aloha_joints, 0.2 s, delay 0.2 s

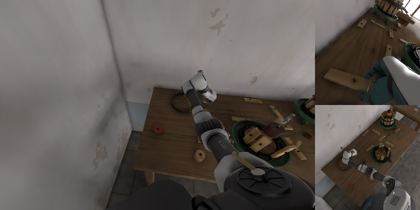R joints 42 30 52 -16 -96 110, 478 -618 58, 16 -12 -98, -61 -80 0, 17, tips 15 23 124, 15 67 126, 6 44 71, -10 41 63, -21 39 57. Torso joints 311. Base. Head -26 43. Camera 96 -42 632, 61 -32 -72, -44 -90 2
[0.736, 0.525, 0.904, -0.277, -1.669, 1.914, 0.18, 0.015, 0.023, 0.124, 0.015, 0.067, 0.126, 0.006, 0.044, 0.071, -0.010, 0.041, 0.063, -0.021, 0.039, 0.057, 0.311, 0.000, 0.000, 0.000, -0.453, 0.751]

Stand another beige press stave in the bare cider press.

[1.006, 0.536, 0.706, -0.356, -1.767, 1.738, 0.02, 0.015, 0.027, 0.124, 0.015, 0.062, 0.125, 0.007, 0.044, 0.072, -0.010, 0.041, 0.062, -0.021, 0.039, 0.056, 0.311, 0.000, 0.000, 0.001, -0.452, 0.752]
